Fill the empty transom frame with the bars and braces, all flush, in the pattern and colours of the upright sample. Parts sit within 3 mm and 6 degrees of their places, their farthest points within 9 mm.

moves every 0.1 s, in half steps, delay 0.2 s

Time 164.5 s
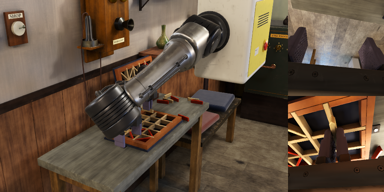C521 R504655607500600500560500580007e573601651 L486638499501600501552499585094e481576418

R495500449500538500500
R496502450500538500500
R495504449500538500500
R495506449499538501500
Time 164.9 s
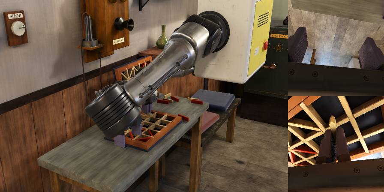C521 R503655596500600500580500560007e570607644 L486638499501600501552499585094e481576418

R494506451500538500500
R495510459500534500500
R496514469500528500500e493516474
R498514480500518500500
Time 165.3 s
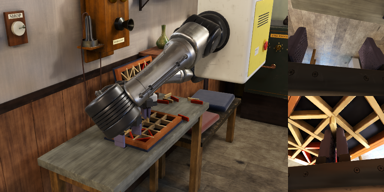C521 R502656585500600500594500535007e568613635 L486638499501600500552499585094e481576418

R499510493500510500500
hold
R500502500
hold
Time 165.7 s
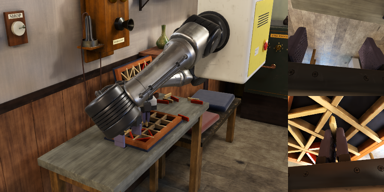C521 R502659581500600500597500523007e567616631 L486638499501600501552499585094e481576418

hold
R503504500
R503508500
R503510500501502501500
R500510500
R500518500500500500500
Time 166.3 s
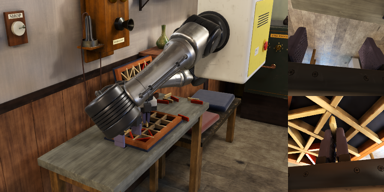C521 R502660581500600500597500524007e567616630 L486638499501600501552499585094e481576418

R500526500
R503528500
R503522500
hold
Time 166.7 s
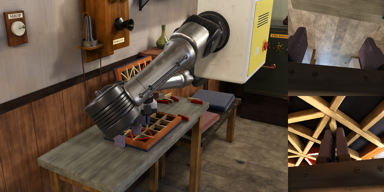C521 R502663581500600500597500523007e568617630 L486638499501600501552499585094e481576418

R500504500
R500502500
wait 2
R500502500500500500510
R500502500500500500504
hold
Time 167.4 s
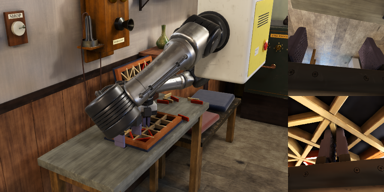C521 R502665581500600500597500523007e568618629 L486638499501600501552499585094e481576418

hold
hold
hold
hold
